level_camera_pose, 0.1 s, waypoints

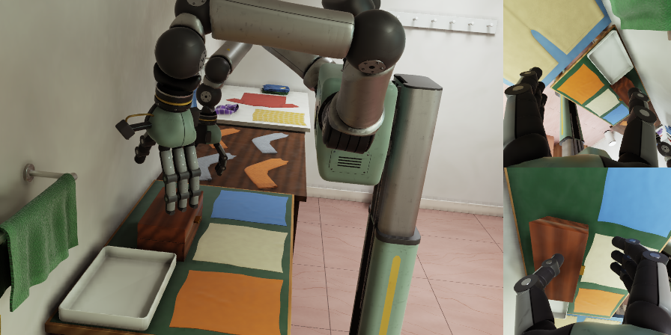R -105 551 1544, -1 100 -1, 98 1 20, 74, tips 0 -47 145, 23 45 146, 0 46 147, -23 45 146. L -133 330 857, -14 97 22, -62 -26 74, 126, tips 0 76 145, 23 -74 147, 0 -74 147, -23 -74 147. Base. Camera 733, 3 33 94, 100 -8 0
R474638636499600499598501520074t500500500i500500500m500500500r500500500 L467583464486597522438474574126t500500500i500500500m500500500r500500500 B500500500

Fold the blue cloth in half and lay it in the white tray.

R474638636498600499598502519074 L470586463485595526431471566126
